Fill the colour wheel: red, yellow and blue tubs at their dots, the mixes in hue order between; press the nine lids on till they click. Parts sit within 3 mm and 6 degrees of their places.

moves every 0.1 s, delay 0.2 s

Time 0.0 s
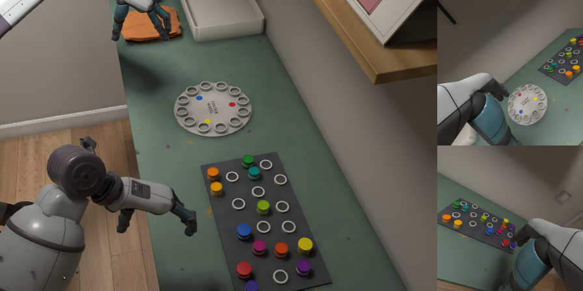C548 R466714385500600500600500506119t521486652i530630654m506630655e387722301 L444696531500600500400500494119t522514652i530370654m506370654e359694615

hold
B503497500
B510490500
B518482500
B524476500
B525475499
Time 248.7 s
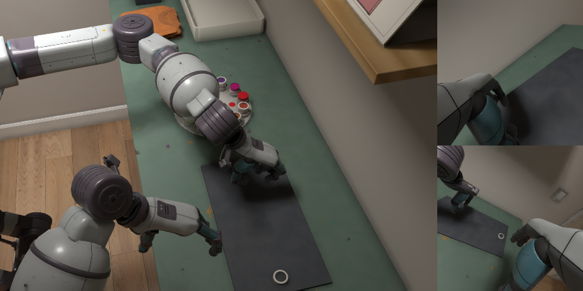C548 R479714373500600500600500506119t521486652i530630654m506630655e400722289 L526753440494600501402494484027t524474633i525409635m509445592e440702533

L510501447499508497500e509502459
L511501447499509497500e508502457
L511500447499509497500e506501457
L511501448499509497500e504503457
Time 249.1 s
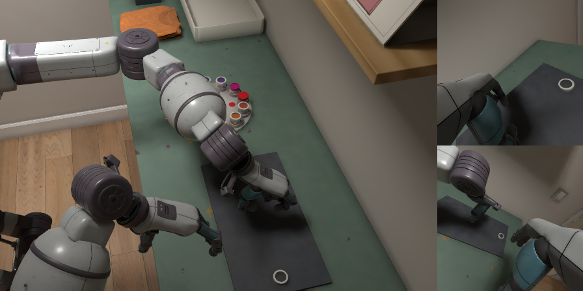C548 R479715373500600500600501506119t521486652i530630654m506630655e400721289 L531753417496600501400496497027t524474633i525409635m509445592e445702514

L511504448499509497500e502503456
L510509450499508497500e500506456
L508516460499507497500e500508463
L507521472499506498500e498512475
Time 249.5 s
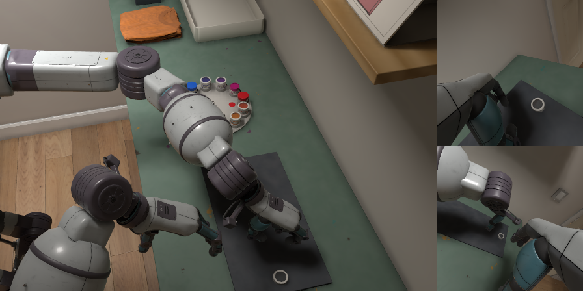C548 R479714373500600500600500506119t521486652i530630654m506630655e400721289 L536754394499600500401499510027t524474633i525409635m509445592e447702494

L504520486499504498500
L502516495
L501509501500501499500
L500503501
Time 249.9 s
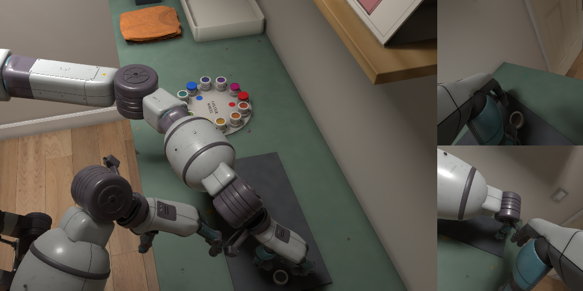C548 R480715373500600500600500506119t521486652i530630654m506630655e399721289 L538762380501600500402501519027t524474633i525409635m509445592e446707482

hold
hold
hold
L500505501
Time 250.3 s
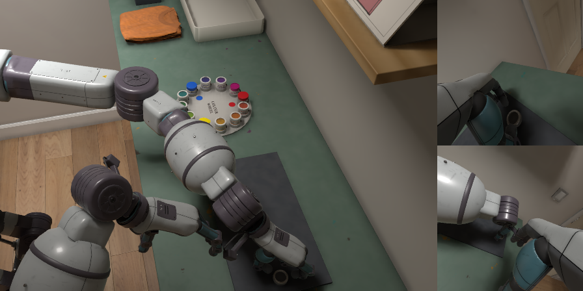C548 R479714373500600500600500506119t521486652i530630654m506630655e399721289 L538764380502600500402502520027t524474633i525409635m509445592e446708482

L501510500
L501512500
L501512500
L500512501
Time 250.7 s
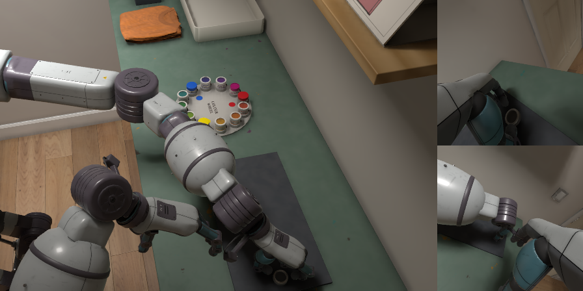C548 R479714373500600500600500506119t521486652i530630654m506630655e399721289 L539767380501600500402501520027t524474633i525409635m509445592e446709482

L500511500
L500508500
L500508500t501498500i500501500
Lt500495501i500505501
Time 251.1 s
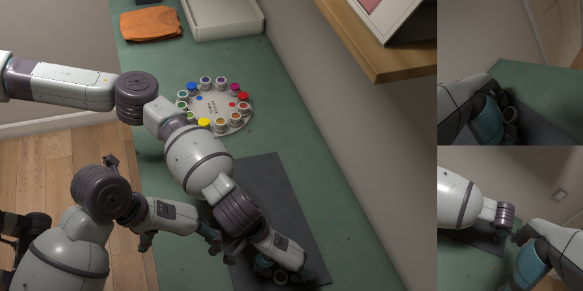C548 R479714373500600500600500506119t521486652i530630654m506630655e399721289 L539770380502600499402502520026t524474633i525409635m509445592e446712481

Li500504501
hold
Li501505500
hold
Lt501497500
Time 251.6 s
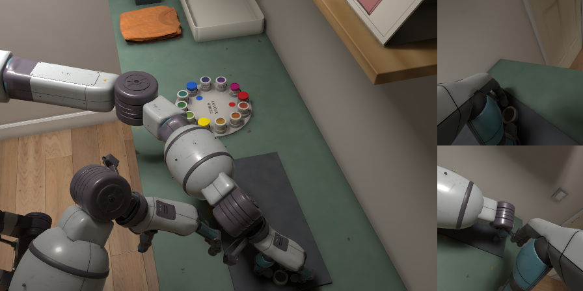C548 R479714373500600500600500506119t521486652i530630654m506630655e399721289 L539770380502600499402502520024t523472633i525410635m509445592e446712481

Li501505500
hold
Lt500497500
Lt500496500i500504500
Li500504500
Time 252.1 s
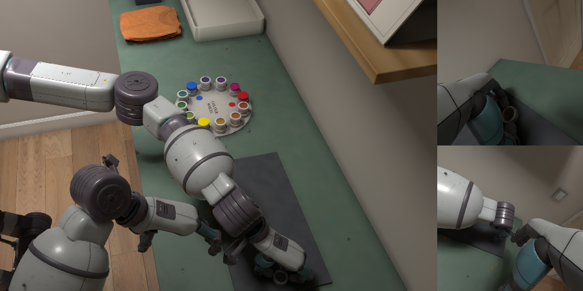C548 R479714373500600500600500506119t521486652i530630654m506630655e399721289 L539770380502600499402502520021t524471633i526414635m509445592e446712481

Lt501496500
Lt501499500i500502500
Lt501494498i501506498m500501497
Lt502489497i502510497m500501496
Lt502489497i502511496
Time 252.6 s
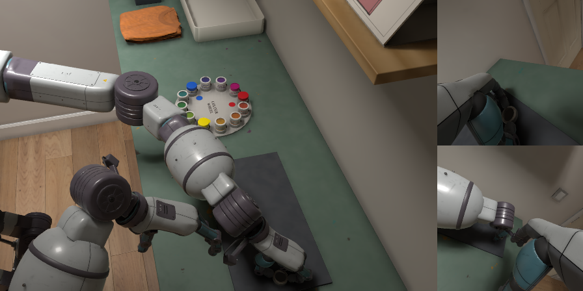C548 R479714373500600500600500506119t521486652i530630654m506630655e399721289 L539770380502600499402502520019t523470633i525415634m509445592e446712481

Lt502489497i502511497m500500496
Lm500500496
Lm500500496
Li501511497m500500496
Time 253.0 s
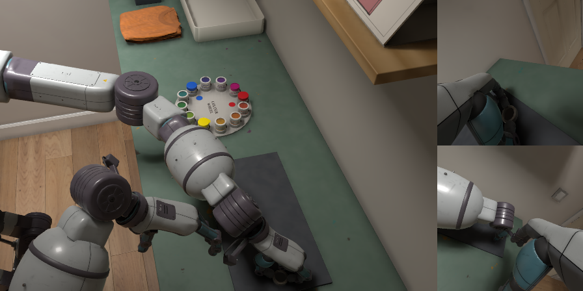C548 R479714373500600500600500506119t521486652i530630654m506630655e399721289 L539770380502600499402502520016t524468632i526417634m509446587e446712481

hold
Lt501489497m500500496
hold
hold
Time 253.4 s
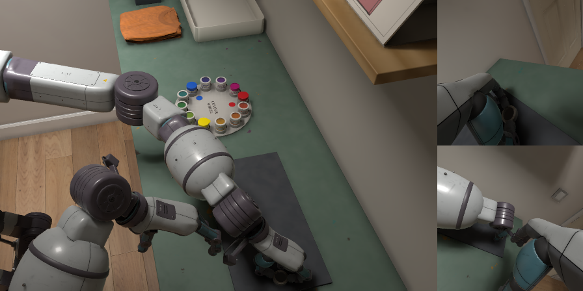C548 R479714373500600500600500506119t521486652i530630654m506630655e399721289 L538770380502600499402502520015t524467632i526417634m509446582e446712481

Lm500499498
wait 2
L501498500
L501488501e501490502
L500476504500499500500e502484506
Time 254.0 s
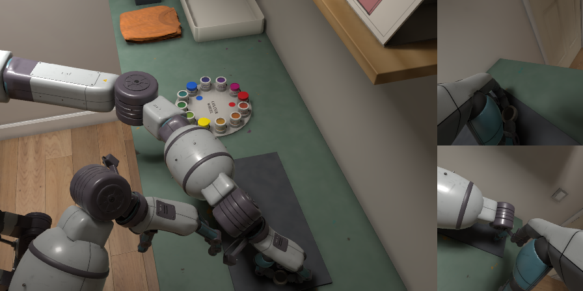C548 R479714373500600500600500506119t521486652i530630654m506630655e399721289 L538770380502600499402502520016t524467632i526417634m509445579e446712481

L498469510500498499500e502482512
L496472522500497500500
L495479534500496500500m500499500
L495489542500496501500t501491497i501509497
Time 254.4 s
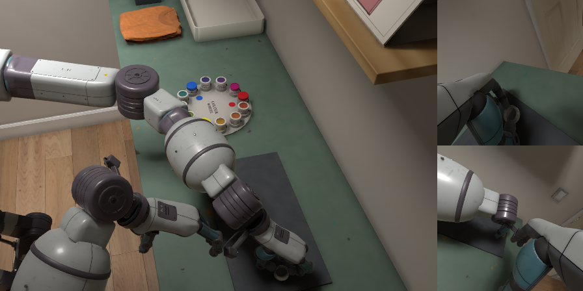C548 R480714373500600500600500506119t521486652i530630654m506630655e400721289 L538762382502600500402502519015t524467633i526418634m509445579e446707484

L494495544500497501500t501490496i502510496e499496543
L494498544500497501500t501488496i502511496e497496543
L493499544500496501500t501488495i502512496e495498542
L493500544500496501500e494500539
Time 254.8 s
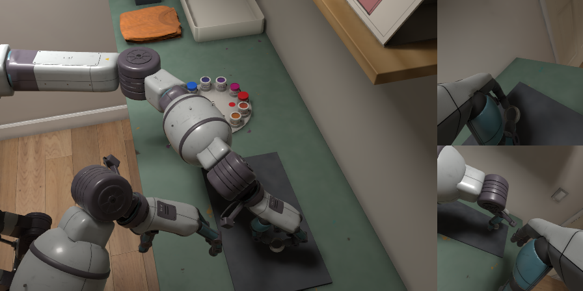C548 R480715373500600500600500506119t521486652i530630654m506630655e399721289 L536755399503600500401503513016t524467634i526418635m509444579e446704501

L494501544500496501500e492501539
L494501544501496501500e491501537
L494501544501496501500e489500538
L493500544500496501500e489500536
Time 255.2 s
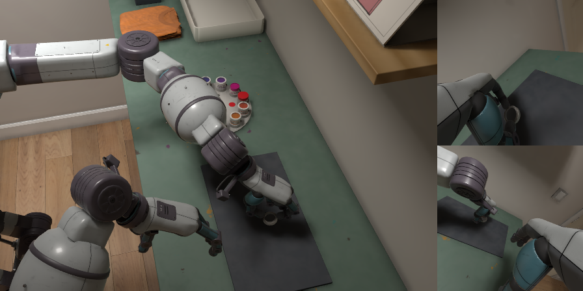C548 R479714373500600500600500506119t521486652i530630654m506630655e399721289 L533755418503600499400503508016t524467634i526418635m509444579e444704519

L493501544500496501500t501489496i502510496e488501535
L494501544500497501500t501488495i502511495e487500534
L494500544500497501500t501489496i502510496e485499535
L494500544500496501500t501490496i501509497e484499534
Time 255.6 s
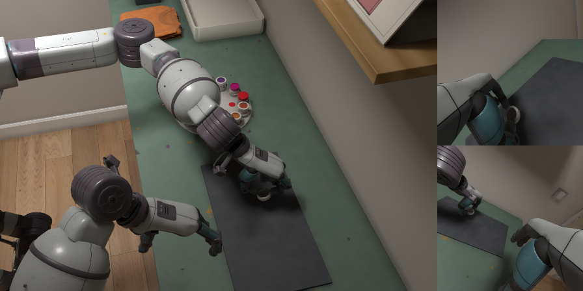C548 R479714373500600500600500506119t521486652i530630654m506630655e399721289 L530755437503600499400503502016t524467634i526418635m509444579e439704535

L493500543501496500500t501494497i501505498m500500499e484500531
L494500543501496500500e484500529
L494500543500496501500e482500530
L493501544500496501500e481500530
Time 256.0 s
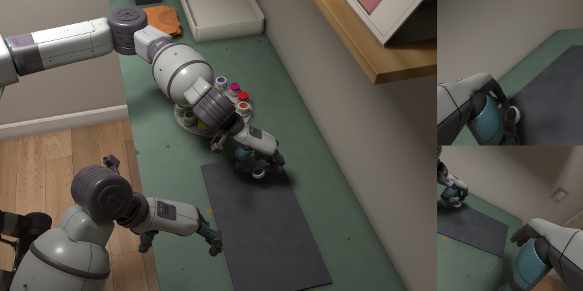C548 R479714373500600500600500506119t521486652i530630654m506630655e399721289 L528755456503600500400503496016t524467634i526418635m509444578e432704550

L494500544500497501500e480499529
L494500544500497501500e480499527
L494500544500496500500e479498527
L493501543500496500500
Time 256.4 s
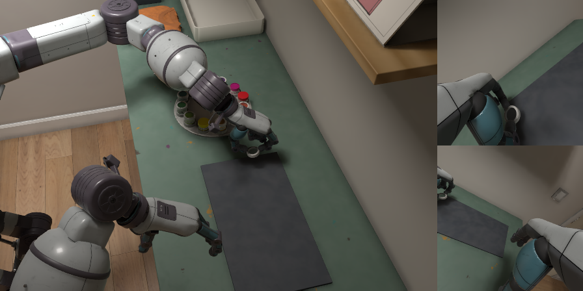C548 R479715373500600500600500506119t521486652i530630654m506630655e399721289 L525755475502600500400502491016t524467634i526418635m509444578e424704563

L493500543500496501500
L493500544501496501500
L493500544501496500500e478498522
L494500543500496500500e478497521
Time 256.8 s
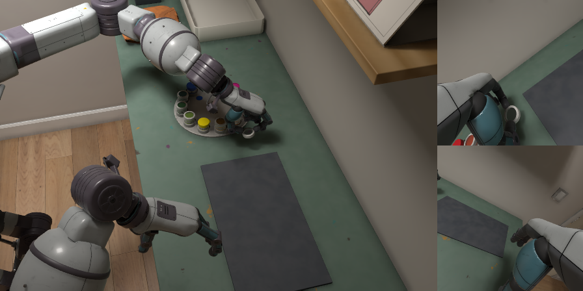C548 R479714373500600500600500506119t521486652i530630654m506630655e399722289 L522755494502600500401502485016t524467634i526418635m509444578e414704574

L494499543500496500500e476498521
L493500544500497501500e477499519
L494500544500497501500e476499519
L494501544500496500500e478498517
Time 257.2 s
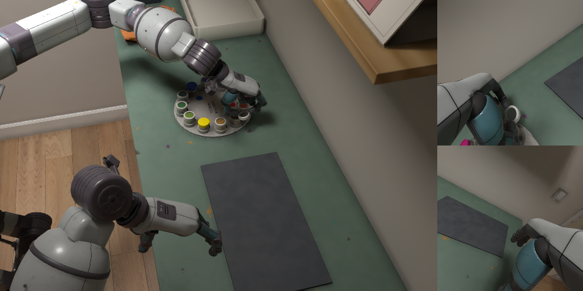C548 R479714373500600500600500506119t521486652i530630654m506630655e399721289 L519755513502600500402502479016t524467634i526418635m509444578e404704584

L494500544500496500500
L493500544500496500500
L493502543500496500500
L494504539501496500500
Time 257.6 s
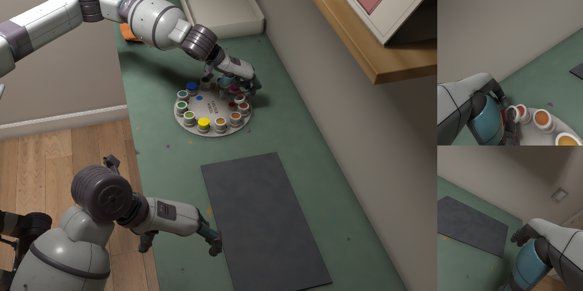C548 R479715373500600500600500506119t521486652i530630654m506630655e400722289 L516755532502600500403502474016t524467634i526418635m509444578e394703592

L495505533501497500500e484500509
L497508520500498500500t500494497m500500501e489500506
L499510508e495500503
L500508502
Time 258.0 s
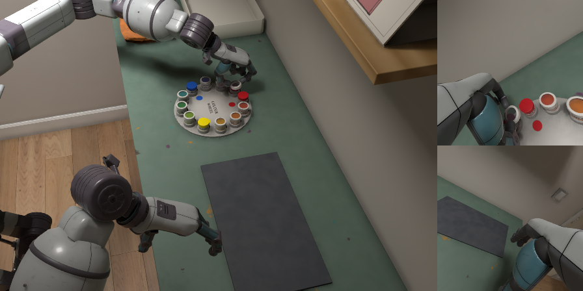C548 R479714373500600500600500506119t521486652i530630654m506630655e399721289 L514756549502600501405502469016t524467634i526418635m509444578e386704597

Lt500495498
Lt500494498i501506498
L500501500t500495498
L500501500
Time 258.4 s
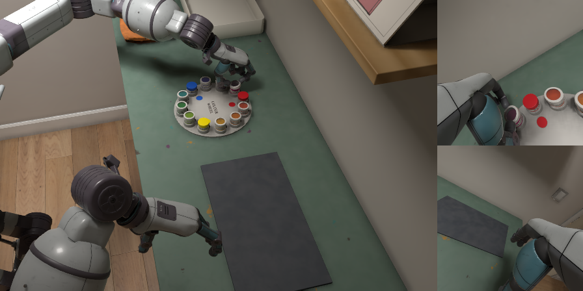C548 R480715373500600500600500506119t521486652i530630654m506630655e400722289 L514759551502600500405502468016t524467633i526418635m509444579e385704597

hold
L500501500500500501500
L501501501500500505500t500494498
L502500502500500509500t500495498
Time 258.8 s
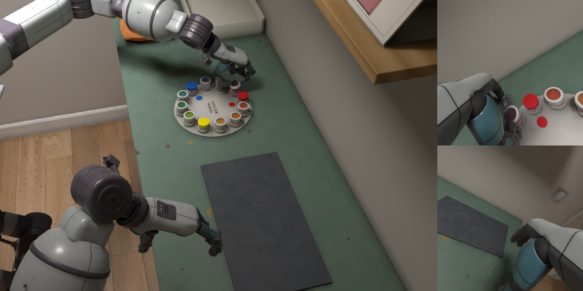C548 R479714373500600500600500506119t521486652i530630654m506630655e400722289 L513759551502600500405502468016t524467633i526418635m509444579e385704597

L502500502500500511500
L502499502500500511500
L501499501500500507500
hold
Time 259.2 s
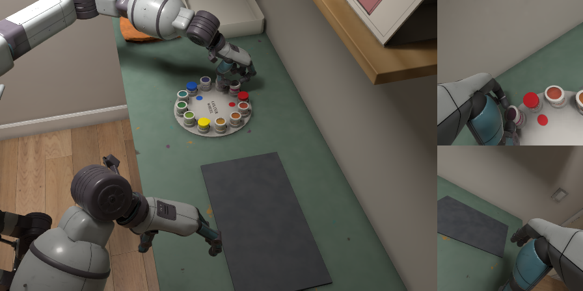C548 R479715373500600500600500506119t521486652i530630654m506630655e400722289 L513759552490600500406491468016t524467634i526418635m509444579e389703595

hold
hold
hold
L500502500
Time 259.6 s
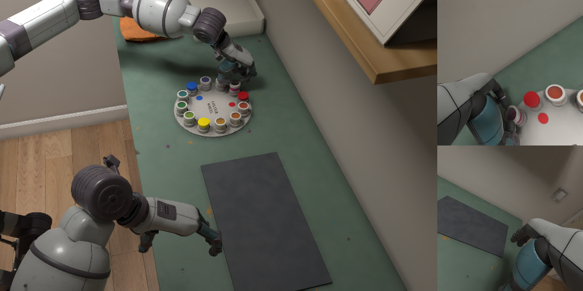C548 R479714373500600500600500506119t521486652i530630654m506630655e400722289 L513759552484599500406485468016t524467634i526418635m509444579e392702593

L500503500
L500504500
hold
hold
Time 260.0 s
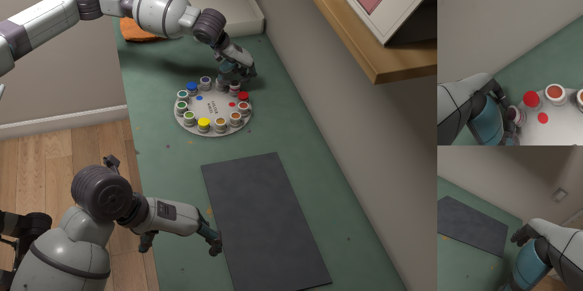C548 R479714373500600500600500506119t521486652i530630654m506630655e400722289 L513760552484599500406485468016t524467633i526418635m509444579e392703593

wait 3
L500502500
L500504500t500496498i500504499
Lt500499500i500501500
Lt500501500i500499500
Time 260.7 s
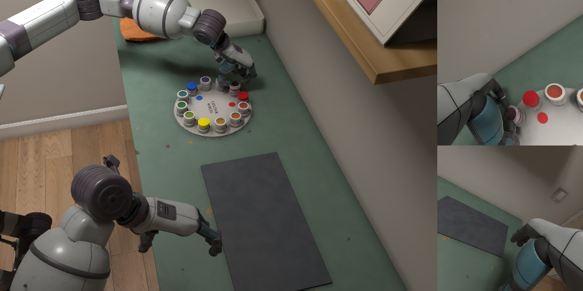C548 R479714373500600500600500506119t521486652i530630654m506630655e400722289 L513760552484599500406485468016t524467634i526418635m509444579e392703593

hold
Lt500501500i500499500
Lt500502500i500499500
Lt500504500i500497500
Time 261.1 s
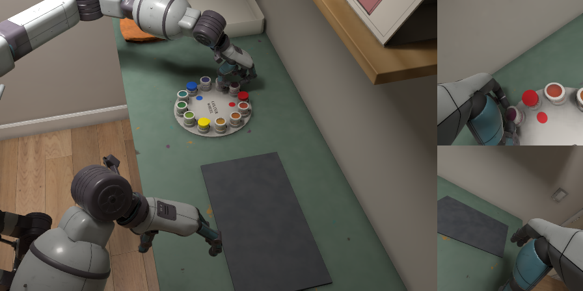C548 R479714373500600500600500506119t521486652i530630654m506630655e400722289 L513761552484599500406485468017t524468634i526417635m509444579e392703593

Lt500506500i499493500m500501504
Li499494500m500502508
Lm500502509
L500499500m500500509
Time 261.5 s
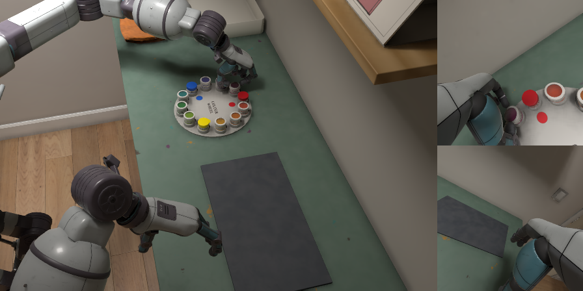C548 R479715373500600500600500506119t521486652i530630654m506630655e400722289 L513761552484599500406485468022t524472634i526413635m509444579e392703593

L500492500t501500500
L500484500m500499504
L500474499
L500468498500500501500e503486498
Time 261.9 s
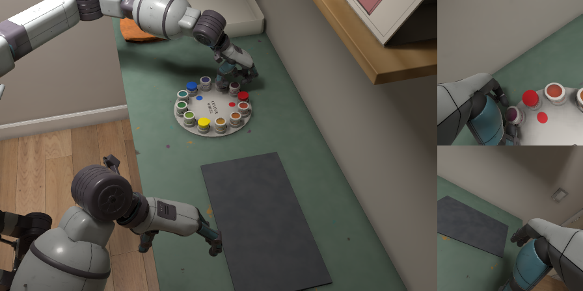C548 R480715373500600500600500506119t521486652i530630654m506630655e400722289 L513760552484599500406485468026t524475634i525410635m509446591e392703593

L500465494e504484497
L501468489e507487495
L502481484
L503493482
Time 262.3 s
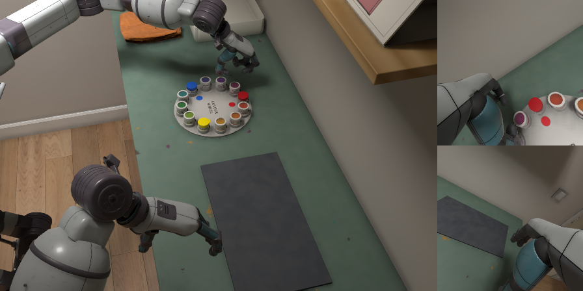C548 R479714373500600500600500506119t521486652i530630654m506630655e399721289 L513747551484599500406485468026t524474634i525410635m509445592e393698592

L502499488
hold
hold
hold
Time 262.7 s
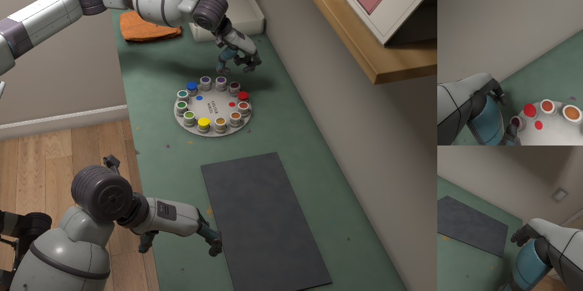C548 R480715373500600500600500506119t521486652i530630654m506630655e399721289 L514742544484599501406485468026t524474634i525410635m509445592e396696590

Li500499500
Lt516491503i500491503m499500508
Lt545469500i501463509m498487539
Lt559444486i503431496m496434561
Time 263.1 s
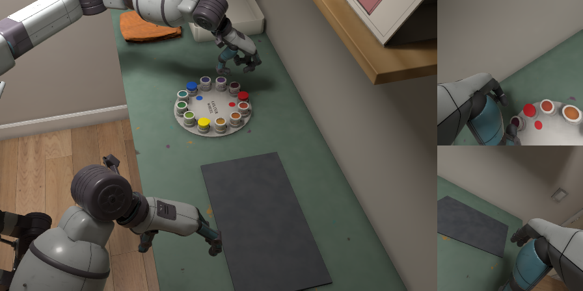C548 R479714373500600500600500506119t521486652i530630654m506630655e399721289 L514742545484599500406485468027t524474634i525409635m509445592e396696590

Lt545427467i511430483m498380534
Lt508426457i510458481m500381492
Lt487449467i509482487
Lt492479483m501486490
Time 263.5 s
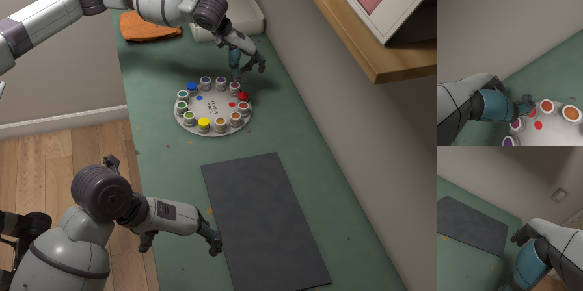C548 R479714373500600500600500506119t521486652i530630654m506630655e399721289 L514742545484599500406485468040t587423624i528343635m505383657e396696590

Lt494499501i498509509m500510508
Lt496517513i489547531m499554525
Lt484534518i488586534m500606502
Lt471548511i494597518m502612458
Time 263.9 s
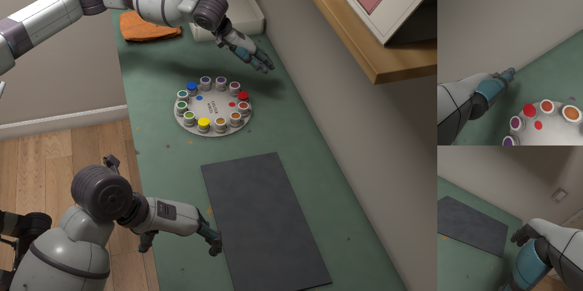C548 R479715373500600500600500506119t521486652i530630654m506630655e399721289 L514742545484599500406485468032t580376592i536327625m506320635e396696590

Lt459553495i499566502m503571441
Lt468539492i501529496m502523459
Lt482521493i500507498
Lt494504497i501504499m500501494
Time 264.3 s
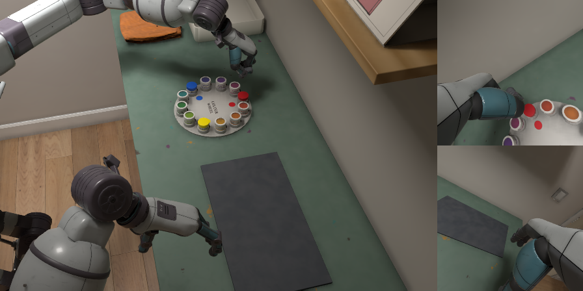C548 R479715373500600500600500506119t521486652i530630654m506630655e399721289 L514742545484599500406485468000t549423607i525428657m508442609e396696590

L500500501500501499500t497502498i501506499
L499500508500506497500i501506499
L497501515499511495500t498502499
L497507516498513494500i500502499
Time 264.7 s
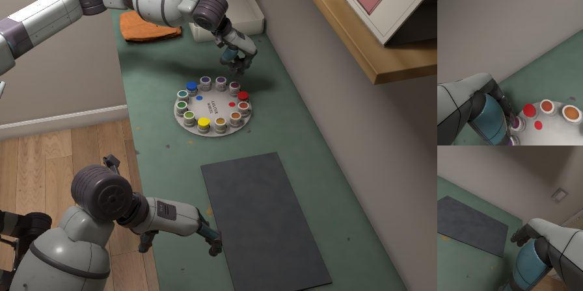C548 R479715373500600500600500506119t521486652i530630654m506630655e399721289 L514742545484599501406485469000t532443601i526437655m508446594e396696590

L498513513498514494500
L498516508498514493500
L498518504498513493500i500499500
L499519502499510495500e487507507
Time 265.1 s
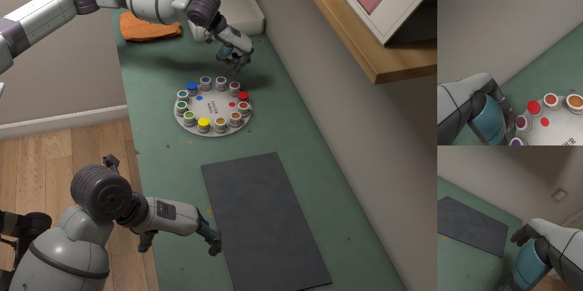C548 R479714373500600500600500506119t521486652i530630654m506630655e399721289 L514744551492600501401493487000t530446600i526441653m508446593e388699596

L500519501499506497500e493503504
L500517500e496504502
L500515500
L500515500
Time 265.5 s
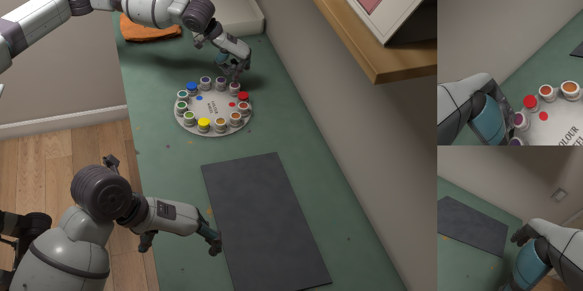C548 R479714373500600500600500506119t521486652i530630654m506630655e399721289 L514752552500600500400500502000t530446600i526441653m508446593e382703599

L499517500
L499517501i499497501
Li500499501
Li499497501
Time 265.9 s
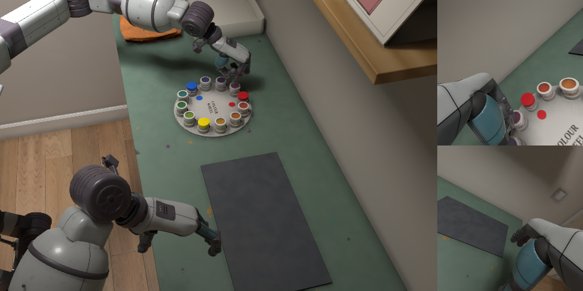C548 R479714373500600500600500506119t521486652i530630654m506630655e399721289 L514755551502600499400502502000t530447600i526441653m508446593e382704599

Li500498501
L499515500i500499500
L499504500i500498501
L497492501
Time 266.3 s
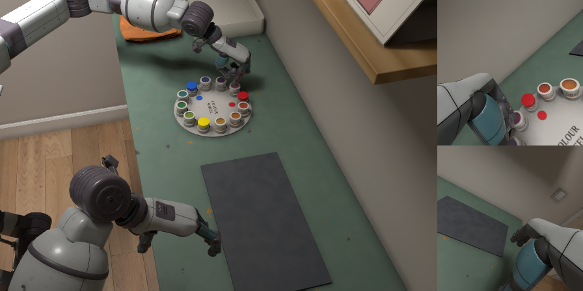C548 R479714372500600500600500506119t521486652i530630654m506630655e399721289 L514755551502600499400502502000t530446600i526441653m508446593e381704599

L488488507i499498501
L478488513i499500500
L472496516i500501500
L474504515e474497511
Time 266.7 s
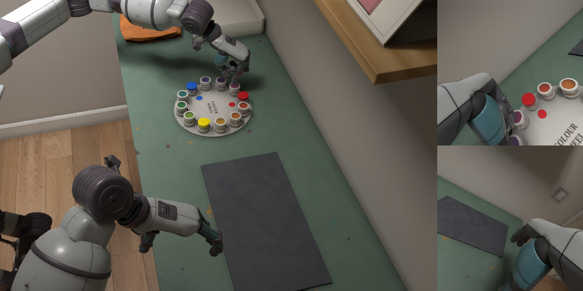C548 R480715373499600500600501506119t521486652i530630654m506630655e399721289 L512753553500600500400500502000t530446600i526439654m508446593e380703600

L485512509e483498507
L496516503
L500517500i500501500
L500518499
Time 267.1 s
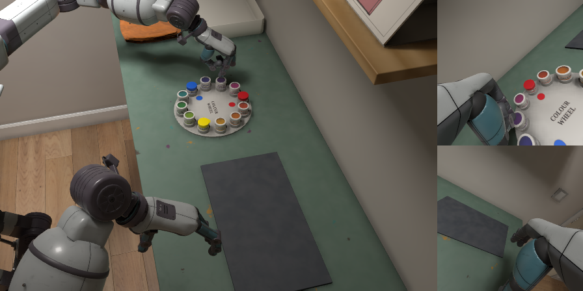C548 R479714373500600500600500506119t521486652i530630654m506630655e399721289 L502754558501600500400501502000t530446600i526440654m508446593e369703604

L499518500i500498501
hold
Li500498501
Li499497501
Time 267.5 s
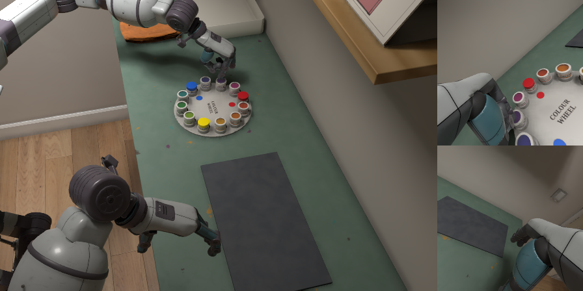C548 R479714372500600500600500506119t521486652i530630654m506630655e399721289 L502755558502600499400502502000t530446600i526442653m508446593e369703605

L499515499501501502500
L499504499i499496501
L498492500i499496501
L488487500
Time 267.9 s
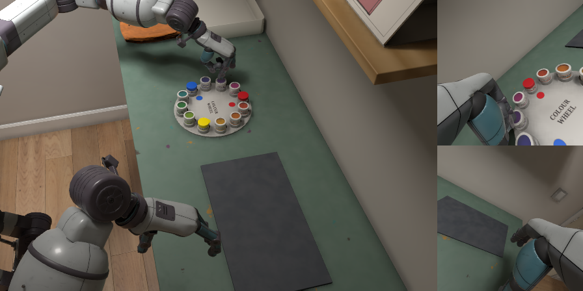C548 R479714372500600500600500506119t521486652i530630654m506630655e399722289 L502755558502600499400502502000t530446600i526442653m508446593e369703605

L476488499i500499500
L469496500
L471504500
L483512501
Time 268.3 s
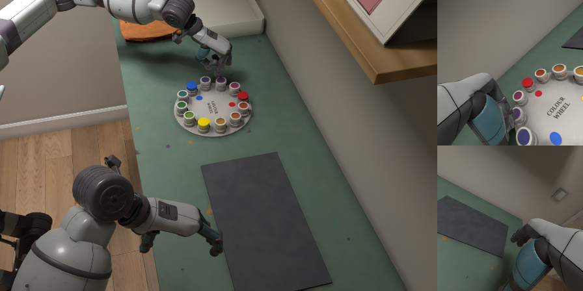C548 R480715373499600500600501506119t521486652i530630654m506630655e400722289 L497752558501600500400501503000t530446600i526440654m508446593e365702606

L495517500e496498501
L501517499e500501500
L500516500e500502500
L500517500
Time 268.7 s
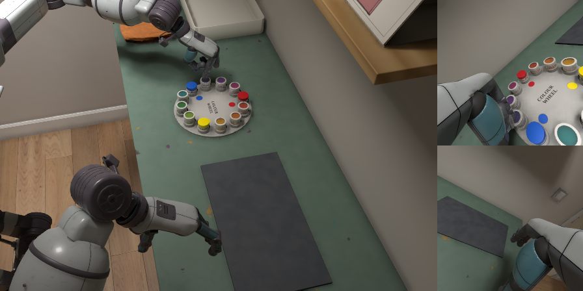C548 R479714373500600500600500506119t521486652i530630654m506630655e399721289 L488755558501600500400501503000t530446600i526441653m508446593e357702608

hold
hold
Li499496501
L499514500
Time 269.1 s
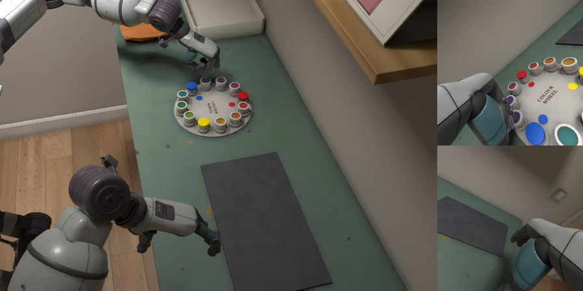C548 R479714373500600500600500506119t521486652i530630654m506630655e399721289 L489755558502600500400502503000t529447600i526442653m508446593e357702608

L499503500
L498491498i499495502
L489487488i499495502
L477488478i500498501
